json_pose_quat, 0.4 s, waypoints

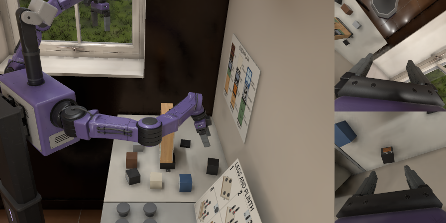R 599 -500 182, 22 -32 -92, 81 59 -1, 76. L 526 201 565, 0 0 -100, 0 100 0, 94. Base. Camera -461 -1190 1069, 64 57 -51, 69 -72 5
{"right": {"position": [0.599, -0.500, 0.182], "rotation": [0.174, 0.443, 0.875, -0.093], "gripper": 0.076}, "left": {"position": [0.526, 0.201, 0.565], "rotation": [0.000, 0.000, 1.000, 0.000], "gripper": 0.094}, "base": [0.000, 0.000, 0.000]}

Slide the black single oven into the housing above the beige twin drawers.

{"right": {"position": [0.604, -0.521, 0.068], "rotation": [0.176, 0.450, 0.870, -0.093]}}
